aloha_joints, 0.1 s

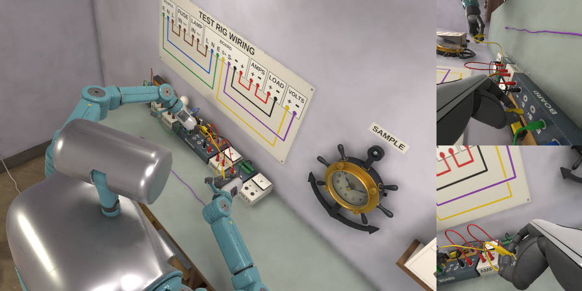R joints 53 18 -71 105 -3 -57 128, 534 84 145, 30 81 -50, 94 -34 0, 1, tips 18 34 106, 19 56 108, 7 45 64. L joints 83 54 -91 60 135 -47 -119, 629 362 97, 56 1 -83, -2 100 0, 0, tips 15 -36 125, 17 -56 126, 7 -44 63. Torso joints 297. Base. Camera -79 -393 1136, 52 44 -73, 75 -65 13
[1.441, 0.941, -1.580, 1.053, 2.364, -0.823, -2.071, 0.00, 0.015, -0.036, 0.125, 0.017, -0.056, 0.126, 0.007, -0.044, 0.063, 0.927, 0.312, -1.241, 1.827, -0.046, -1.002, 2.241, 0.01, 0.018, 0.034, 0.106, 0.019, 0.056, 0.108, 0.007, 0.045, 0.064, 0.297, 0.000, 0.000, 0.000]

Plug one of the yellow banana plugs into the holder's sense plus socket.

[1.426, 0.925, -1.567, 1.009, 2.396, -0.846, -2.048, 0.00, 0.016, -0.051, 0.120, 0.019, -0.040, 0.120, 0.006, -0.044, 0.063, 0.928, 0.313, -1.241, 1.828, -0.046, -1.002, 2.240, 0.01, 0.018, 0.037, 0.105, 0.019, 0.053, 0.106, 0.007, 0.045, 0.064, 0.297, 0.000, 0.000, 0.000]
